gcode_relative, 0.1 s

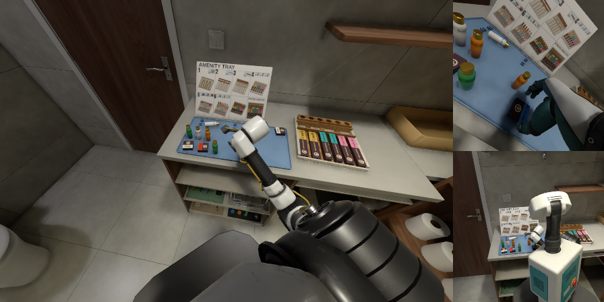R 439 -382 59, 0 0 -100, 79 -61 0, 62, tips 15 8 124, 24 85 125, 6 85 125, -10 40 66, -21 39 60. Base. Head -32 47. Camera 81 -47 579, 55 -36 -76, -52 -85 2

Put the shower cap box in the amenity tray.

G91 G1 X0.2 Y-0.4 Z-2.6 A0.0 B0.0 C0.0 S61.8
